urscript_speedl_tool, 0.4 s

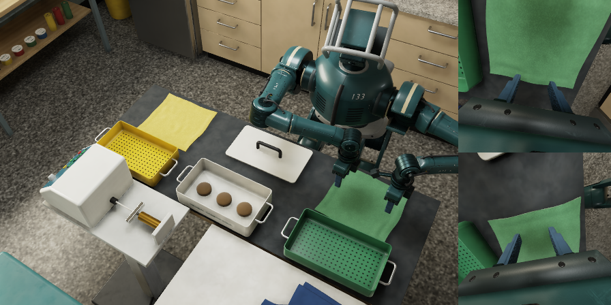R 333 1336 952, 0 100 0, 59 0 81, 56. L 485 1336 840, 0 100 0, 59 0 81, 56. Base. Camera 1420, -4 77 63, 100 6 0

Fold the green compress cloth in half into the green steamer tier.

speedl(in_tool([-0.001, -0.002, 0.155, 0.00, 0.00, 0.00]), a=5) # right
rq_move(125) # right
speedl(in_tool([0.003, 0.002, 0.151, 0.00, 0.00, 0.00]), a=5) # left
rq_move(125) # left
set_base([0.000, 0.000, 0.000])
